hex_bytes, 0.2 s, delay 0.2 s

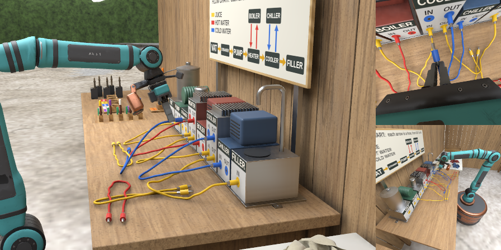R -64 346 1484, 34 93 -11, 22 -19 -96, 7. Base. Camera 536, 0 24 97, 100 1 0

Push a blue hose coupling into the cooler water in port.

8B87E98C5800800800FFF800800800
